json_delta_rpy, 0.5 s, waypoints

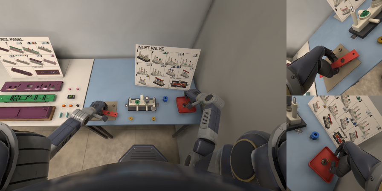R 449 -295 81, 1 -5 -100, 95 30 0, 10, tips 18 29 106, 18 65 108, 6 43 74, -9 40 66, -22 39 59. L 386 261 45, 0 -1 -100, -98 19 0, 22, tips 14 -26 124, 24 -63 125, 6 -63 125, -10 -43 56, -22 -42 51. Base. Head 0 62. Camera 97 1 818, 47 0 -88, 0 -100 0

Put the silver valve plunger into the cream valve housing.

{"right": {"position": {"x": -0.2, "y": 0.0, "z": -0.5}, "rotation": {"roll": 2.5, "pitch": 0.6, "yaw": 0.0}, "thumb": {"thumb_x": 0.0, "thumb_y": 0.0, "thumb_z": 2.0}, "index": {"index_x": -1.0, "index_y": 1.0, "index_z": 2.0}, "middle": {"middle_x": 0.0, "middle_y": 0.1, "middle_z": -0.4}, "ring": {"ring_x": 0.0, "ring_y": 0.0, "ring_z": 0.1}, "little": {"little_x": 0.1, "little_y": -0.1, "little_z": 0.0}}, "left": {"position": {"x": -0.1, "y": 0.1, "z": 0.6}, "grip": 0.08, "thumb": {"thumb_x": 1.3, "thumb_y": -25.0, "thumb_z": -8.0}, "index": {"index_x": -1.7, "index_y": 10.9, "index_z": -3.9}, "middle": {"middle_x": -0.7, "middle_y": 13.2, "middle_z": -6.0}, "ring": {"ring_x": -0.1, "ring_y": 0.6, "ring_z": 0.3}, "little": {"little_x": 0.4, "little_y": 0.0, "little_z": 0.0}}, "base": {"forward": -0.1, "left": 0.2, "turn_left": 0.0}, "head": {"pan": -0.1, "tilt": -0.1}}
